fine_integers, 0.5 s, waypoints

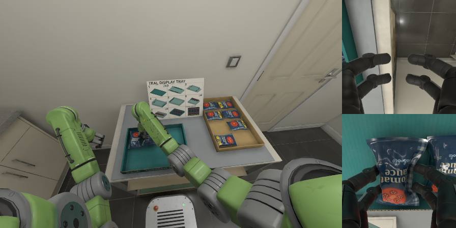R 513 109 59, 0 0 -100, -1 100 0, 48, tips 18 -34 147, 18 30 147, -18 31 147, -18 -31 147. L 435 395 134, 0 0 -100, 0 100 0, 24, tips 19 20 131, 18 -20 131, -18 -20 131, -18 19 130. Base. Camera 111 -5 741, 65 -6 -76, -9 -100 0
51269,10852,5908,233,-31370,46,4807,1847,-3405,14703,1842,3002,14685,-1842,3117,14688,-1842,-3068,14716,43521,39460,13424,34,-31410,16,2378,1858,1993,13069,1842,-1985,13063,-1842,-1993,13073,-1842,1930,13008,0,0,0

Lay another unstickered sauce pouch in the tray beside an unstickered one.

51140,10924,3550,353,-31456,-56,3294,1848,-3019,14593,1842,2538,14586,-1842,2637,14593,-1842,-2506,14616,43517,39483,13429,30,-31406,9,2389,1858,1988,13069,1842,-2009,13075,-1842,-1982,13070,-1842,1954,13083,-2,-7,-4
